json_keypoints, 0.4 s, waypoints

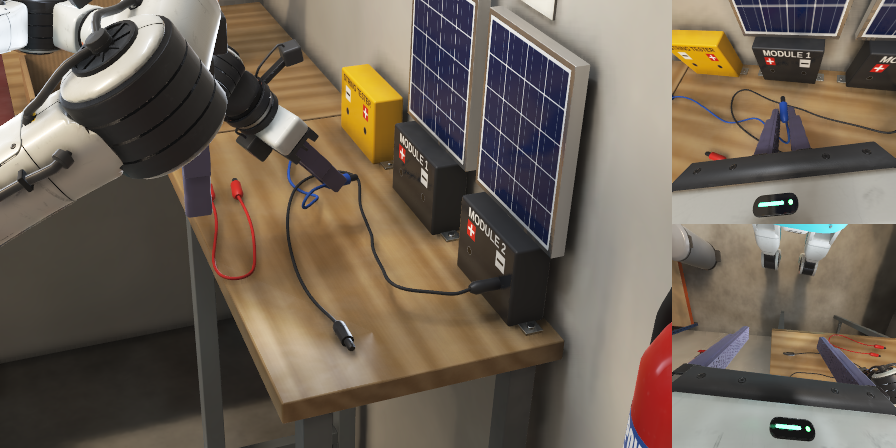R 373 3 285, 0 0 -100, 0 100 0, 128. L 605 305 88, 63 21 -75, 33 -94 1, 16. Camera 260 -918 767, 24 83 -51, 96 -27 1
{"right": {"points": [372.6, 3.5, 404.7, 372.6, -70.6, 284.8, 372.7, 77.4, 284.6]}, "left": {"points": [529.6, 279.0, 178.1, 610.9, 288.0, 88.5, 599.0, 321.5, 88.1]}}

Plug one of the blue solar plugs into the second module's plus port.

{"right": {"points": [372.6, 3.2, 404.9, 372.6, -70.8, 284.9, 372.7, 77.2, 284.9]}, "left": {"points": [554.3, 157.2, 152.3, 640.1, 156.5, 67.8, 637.8, 176.3, 67.7]}}
